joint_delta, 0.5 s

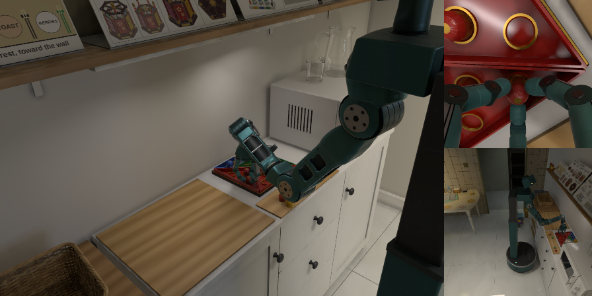R joints -1 28 89 -35 -96 -126, 551 -58 835, 0 0 -100, -44 90 0, 20, tips 0 -18 151, 15 9 151, -17 10 152. Torso joints 626. Base. Camera -306 685 1568, 71 -52 -47, -60 -80 -4

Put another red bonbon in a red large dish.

R500500500500500500506t500497500i503502500m497502500
